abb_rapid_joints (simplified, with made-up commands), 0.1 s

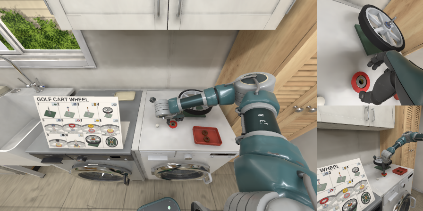R joints 95 45 -118 114 -123 96 -40, 494 -223 917, 1 -3 -100, 40 -91 3, 63, tips 15 8 124, 24 86 125, 6 86 125, -10 40 66, -21 39 59. Torso joints 729. Base. Camera 132 -26 1453, 68 -19 -71, -27 -96 0
MoveAbsJ [95.1,44.5,-118.3,113.7,-122.8,95.5,-39.8], v10, fine, tool0;
g_MoveTo 62.6;
Set_thumb [15.1,8.2,123.9];
Set_index [23.6,85.8,125.5];
Set_middle [6.2,85.8,125.1];
Set_ring [-9.7,39.8,66.1];
Set_little [-21.1,39.2,59.2];
Set_torso [728.7];
Set_base [0.0,0.0,0.0];

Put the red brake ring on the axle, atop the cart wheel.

MoveAbsJ [92.2,43.6,-119.4,112.0,-125.2,93.7,-38.4], v150, fine, tool0;
g_MoveTo 62.5;
Set_thumb [15.1,8.1,123.9];
Set_index [23.6,86.2,125.4];
Set_middle [6.2,86.0,125.1];
Set_ring [-9.7,39.9,65.9];
Set_little [-21.3,39.4,59.3];
